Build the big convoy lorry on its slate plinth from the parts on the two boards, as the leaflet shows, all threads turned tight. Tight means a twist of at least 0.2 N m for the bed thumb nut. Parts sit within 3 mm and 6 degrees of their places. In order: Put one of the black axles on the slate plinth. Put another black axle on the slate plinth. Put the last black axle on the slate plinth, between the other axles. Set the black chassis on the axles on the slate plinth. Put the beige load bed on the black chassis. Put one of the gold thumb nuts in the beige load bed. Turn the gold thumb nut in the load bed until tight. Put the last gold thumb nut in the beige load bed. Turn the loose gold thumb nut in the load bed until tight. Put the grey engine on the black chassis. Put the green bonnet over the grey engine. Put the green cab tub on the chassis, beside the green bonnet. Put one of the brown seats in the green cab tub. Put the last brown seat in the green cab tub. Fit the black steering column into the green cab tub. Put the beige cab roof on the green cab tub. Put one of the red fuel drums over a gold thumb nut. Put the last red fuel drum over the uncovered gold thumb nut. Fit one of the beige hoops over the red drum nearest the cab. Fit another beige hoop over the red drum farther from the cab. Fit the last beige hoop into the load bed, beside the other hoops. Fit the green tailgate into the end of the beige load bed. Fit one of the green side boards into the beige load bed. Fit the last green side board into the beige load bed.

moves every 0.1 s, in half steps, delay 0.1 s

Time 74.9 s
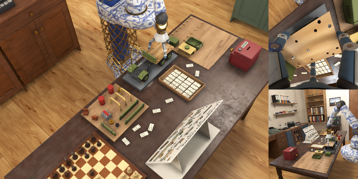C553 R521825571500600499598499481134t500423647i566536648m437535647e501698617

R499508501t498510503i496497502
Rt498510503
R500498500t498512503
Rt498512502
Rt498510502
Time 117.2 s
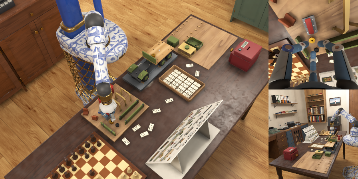C553 R444831448500600501600500498030t500477647i520511646m480511646e435720512

hold
hold
R501498501500500500500
hold
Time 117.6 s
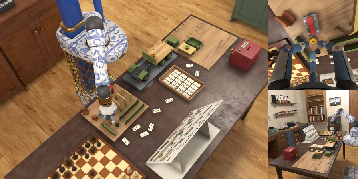C553 R444832448500600500600500499030t500477647i520511646m480511646e435720512

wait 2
R501522501
R500544503
R500548500500500497500
R500538500
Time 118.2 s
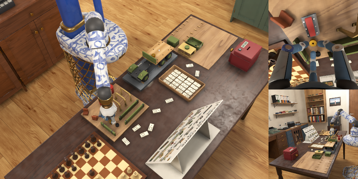C553 R444838448500600500600500499030t500477647i520511646m480511646e435724510

R500522500
hold
hold
Rt500503500i498499500m502499500
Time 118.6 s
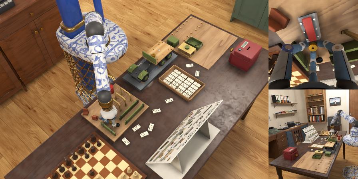C553 R444842448501600500600499499030t500477647i520511646m480511646e434726508

Rt500505500i496498500m504498500
Rt500505500i496498500m504498500
Rt500505500i496498500m504498500
Rt500503500i495498500m504498500
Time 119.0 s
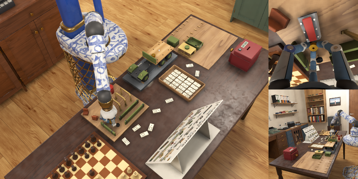C553 R444842448501600500600499499021t500482647i517509647m483510647e434726508

Rt500500499i498499500m500500499
Rt500504498i496498498m504497498
Rt500508496i492496495m509495495
Rt500509497i491495495m510494495
Rt500506497i493496496m508495496
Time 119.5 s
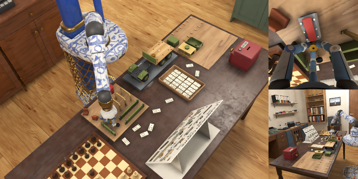C553 R444842448501600500600499499020t500483646i515508646m484509647e434726508

Rt500505498
Ri493497497
hold
R500494500
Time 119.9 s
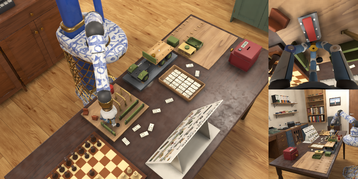C553 R444842448501600500600499499019t500483646i515508646m484509646e434726508

R500474500
R500446500e506470520
R500412503
R506390509
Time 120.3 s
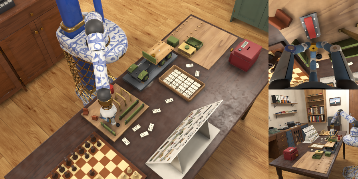C553 R444834448501600500600499499019t500483646i515508646m484509646e435719513

R521396535500502500500t500507497i492496496m510494495
R544416567501504501500t500508497i491495496m511493495
R563446595501504501500t500508496i490495495m511493494
R570474611501506501500
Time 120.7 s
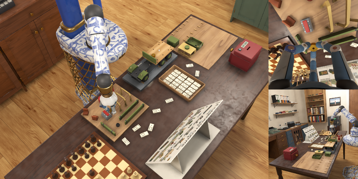C553 R450814457501600499600499497019t500483646i515508646m484509646e437705527

R573488616
R574490618501506499500
R574488618501506499500
R574488618503506500500
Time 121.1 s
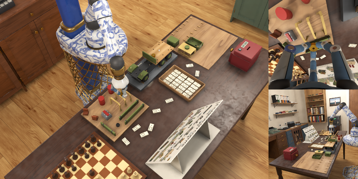C553 R465811482501600499600498493019t500483646i515508646m484509646e441696542

R576490616503504500500
R576490616503504500500
R573490616500504500500
R573490616500506500500
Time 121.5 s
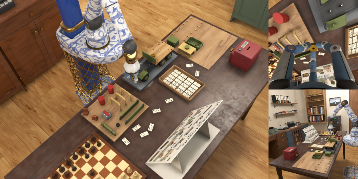C553 R481809506501600499599499489019t500483646i515508646m484509646e443691555

R574490618501506499500
R574490615503506500500
R574490615
R574490615501504499500
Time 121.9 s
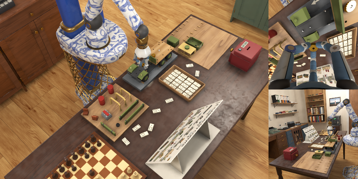C553 R496807531501600499599499485019t500483646i515508646m484509646e446689565

R574500615501506499500
R573514614501506499500
R567534605501504499500
R558550592501504499500
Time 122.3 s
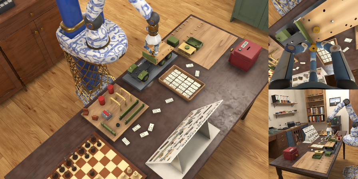C553 R512808555501600499598499481019t500483646i515508646m484509646e454692571

R542552565
R527542541
R513524518
R504508507
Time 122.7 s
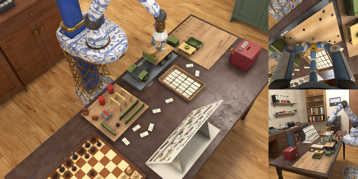C553 R519818567501600499598499480019t500483646i515508646m484509646e463697573

hold
hold
hold
hold
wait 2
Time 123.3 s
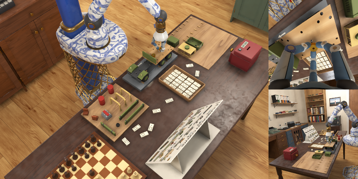C553 R520818568501600499598499480019t500483646i515508646m484509646e463697573

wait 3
R497502503
R494502506
R491502506
R493502504
R494502506
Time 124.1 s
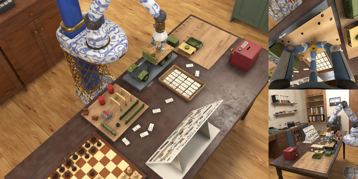C553 R518819569501600499598499480019t500483646i515508646m484509646e463696574

R494502506
R496502504t500508497i489496495m511492494
R499504501500502500500
R500506500
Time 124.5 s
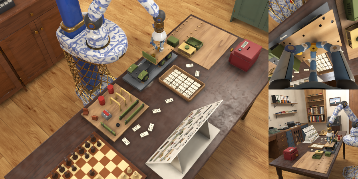C553 R517820570501600499598498480019t500483646i515508646m484509646e463696574

R500508500
R500510500
R500512500
hold
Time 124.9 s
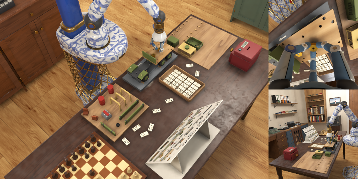C553 R518822570501600499598499479019t500483646i515508646m484509646e464697574

R500498500
hold
R500500500
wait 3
Rt499507497i491496496m510494495
Rt500503499i496498498m505497498
Rt500499500i501500500m499500500
Ri501501500m499500500
Rt500498500i501501500m499501500
Rt500498500i502501500m498501500
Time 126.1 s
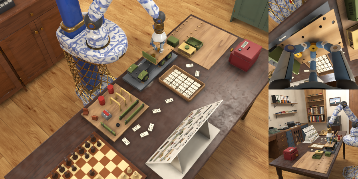C553 R518822570501600499598499479024t500480647i517509646m482510647e464697574

Rt500497500i502501500
hold
Rt500498500i501501500
Ri501501500
hold
Rm500501500
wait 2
R506500489
R513502476500498500500
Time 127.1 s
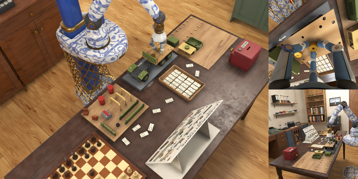C553 R518822570501600499598499479028t500478647i519511646m481511647e464697574

R518504485
R520502509
R525500526500500500500
R531500531
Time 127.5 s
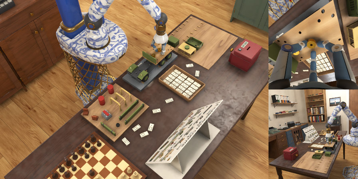C553 R520822568501600499598499480032t500471648i519511646m481511647e467699573

R514502537t500510497
R484500541t500514496
R466498522t500510497
R469498494t500501500
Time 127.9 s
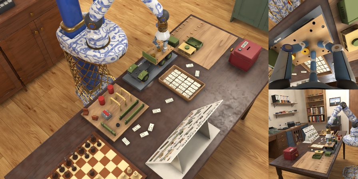C553 R521823576501600499598499480027t500480646i519511646m481512647e466698577

R473500476t500497501m499498500
R470500470m498496500
R487500465m496493500
R516500459m498489499
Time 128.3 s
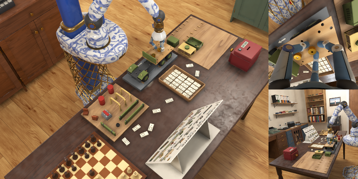C553 R516822571502600499598498480031t500478646i519511646m481520647e464697574

R533500476m499491499
R530500504i499501500m500497500
R527500524m501500500
R531500531t500506498m501502500
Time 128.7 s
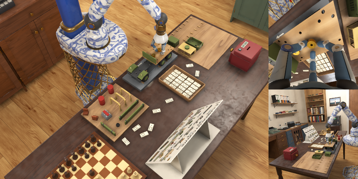C553 R521822568500600499598500480033t500471648i519511646m480510646e467699573

R513500535t500510497
R484500541t500513496
R466500522t500509497
R469500494t500501500
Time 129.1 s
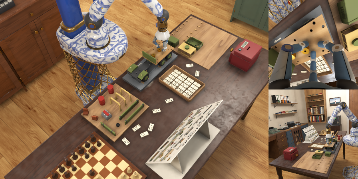C553 R521823576501600499598499480028t500479646i519512646m481512646e466698577

R473500476t500498501m499498500
R470500470t500497501m496494500
R487500465m495490501
R516500459m497487499
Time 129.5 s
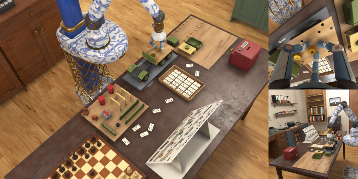C553 R516822571502600499598498480032t500479646i519512646m481520647e464697574

R533500476m500493499
R530500504m501500500
R527498524
R532500530
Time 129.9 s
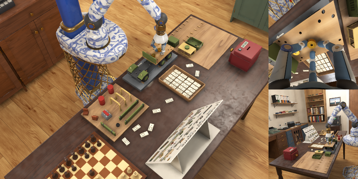C553 R520822568500600499598500480034t500471648i520512647m480510647e467699573

R514502534t500510498
R484502541t500513497
R467500524t500510498
R469498494t500501500i500499500
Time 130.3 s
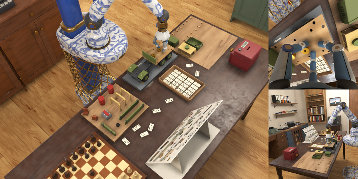C553 R521823576501600499598499480028t500480646i520512647m480511647e466698577

R472500474t500497500
R470500470t500496501m499496500
R486500466m496491499
R516500459m498487498
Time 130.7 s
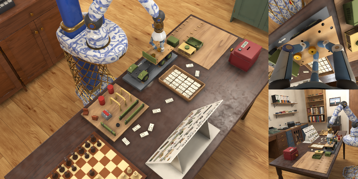C553 R516822571502600499598498480032t500478646i520511647m481520648e464697574

R534500475
R533500504m500499500
R527498527t500502499i499500500m501502501
R531500531t500506498
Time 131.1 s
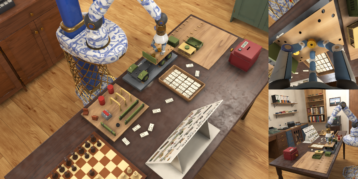C553 R521822568500600499598500480034t500471649i520511647m480509646e467699573

R513502535t500510497
R483500540t500513496
R466500522t500509497
R469498494t500501500
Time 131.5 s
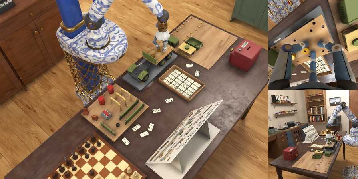C553 R520823576501600499598499480028t500479646i520511647m481512647e466698576

R473500476t500497501
R470500470m498496500
R487500465m497493500
R516500459m498489499
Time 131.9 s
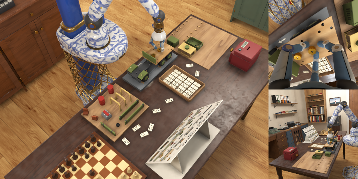C553 R517822572502600499598498480032t500478646i520511647m483522647e464697575

R533500476m499491499
R530500504m500497499
R527498524
R531500531t500506499m501502500
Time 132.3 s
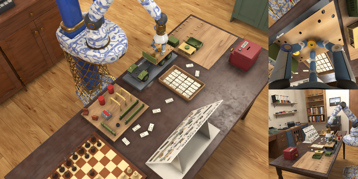C553 R520822568500600499598500480033t500471648i520511647m480510646e467699573

R514500537t500510498
R484500541t500513497
R466500522t500509497
R469500494t500501499
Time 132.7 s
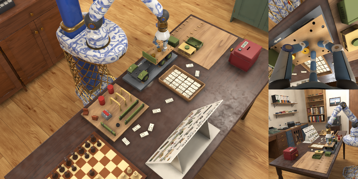C553 R521823576501600499598499480028t500479646i520511647m481512646e466698576

R472500474t500498501m499498500
R470500470t500496501m498497500
R487500465m496493501
R516500459t500499500m498489500
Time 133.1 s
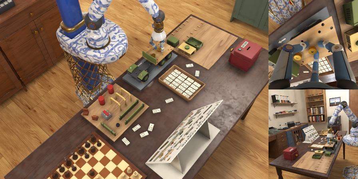C553 R516822571502600499598498480032t500478647i520511647m482521647e464697574

R534500475m499490499
R530500504m500497499
R527498524
R531500531
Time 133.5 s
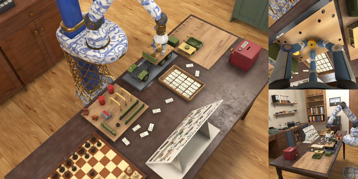C553 R520822568500600499598500480033t500472648i520511647m480510646e467699573

R514500537t500510497m500501500
R484500541t500513496
R466500522t500510497
R469500494t500501500
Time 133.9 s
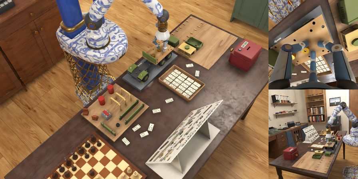C553 R521823576501600499598499480028t500479646i520511647m481511646e466698576

R473500476t500498501
R470500470t500496501m498496500
R487500465m496493501
R516500459m498489500
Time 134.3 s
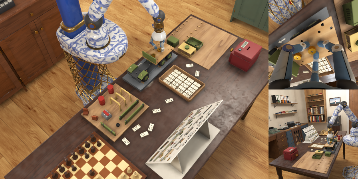C553 R516822571502600499598498480032t500478646i520511647m481520647e464697574

R533500476m499491499
R530500504m500497499
R527498524m501500500
R531500531t500506499m500502500
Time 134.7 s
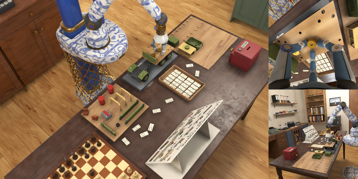C553 R520822567500600499598500480032t500472648i520511647m480509646e466699572

R513500535t500510498
R484500541t500514497
R473500532t500510497
R484500515t500501499
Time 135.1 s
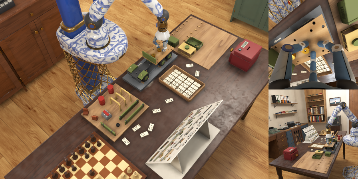C553 R521823576501600499598499480028t500480646i520511647m480511646e466698577

Rt500497500m500499500
Rt500496501
R497498500m500498500
R492498491
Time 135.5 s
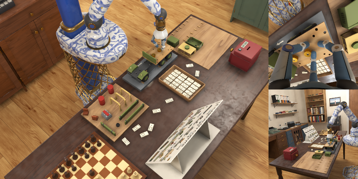C553 R520823577501600499598499480029t500478646i520511647m481513647e466698577

R483500480m500497500
R475500472
R470500470m497496501
R487500465501502501500m494489501
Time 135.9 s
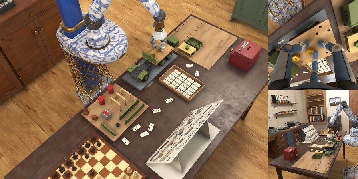C553 R517822573502600499598498480031t500478646i520511647m486521646e464697575

R514500458m494485500
R531500475m498489499
R531500506m501499499
R527498524m502503500
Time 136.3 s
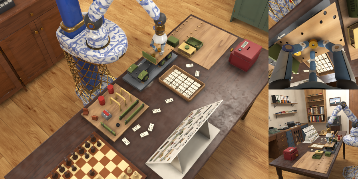C553 R520822567500600500598500479032t500474647i520511647m479508647e466699572

R531500528t500505499
R513500535t500510498
R484500541t500513497
R467500524t500509497
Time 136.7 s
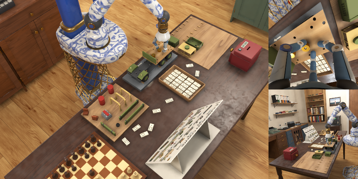C553 R523822574500600500598500480030t500476647i520511647m481511647e467699575

R469500494t500501500
R473500476t500497500
R470500470m497494500
R487500465t500498500m495490499
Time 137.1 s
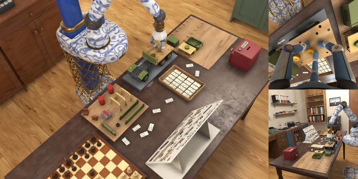C553 R517822573502600500598498480031t500479646i520511647m484521647e464697574

R516500459m497487499
R533500476
R530500504m501499500
R525498526m501501500
